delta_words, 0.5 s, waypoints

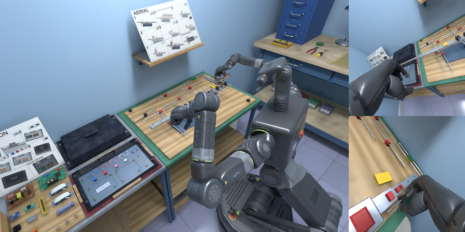R 326 897 1470, 0 100 0, -90 0 43, 22, tips 15 21 125, 15 73 125, 6 43 74, -10 40 66, -21 39 59. L -6 616 645, -8 99 6, 82 10 -56, 15, tips 15 -26 124, 16 -68 125, 6 -44 74, -10 -40 66, -22 -40 60. Base. Camera 1739, -4 66 75, 100 6 0

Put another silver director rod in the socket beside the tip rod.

R down 9 tipaway 0 close 22t500511500i500491500m500499500l500500500 L right 0 tipaway 0 close 1t500500500i500500500m500500500r500500499l500500500 B500500500
